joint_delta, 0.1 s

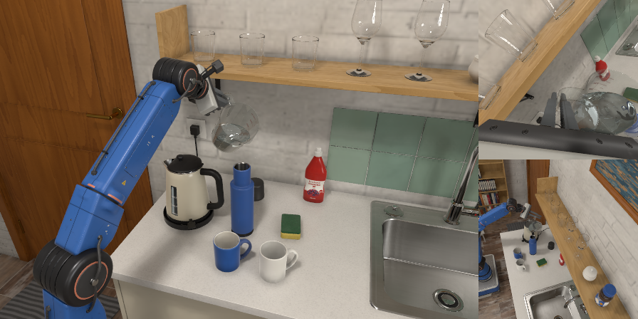R joints 15 6 50 3 67 51, 959 -236 1334, 83 -17 -53, -53 -50 -68, 10. Camera -63 -604 1751, 83 26 -50, 30 -95 -1

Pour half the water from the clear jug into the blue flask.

R464495557469451536490
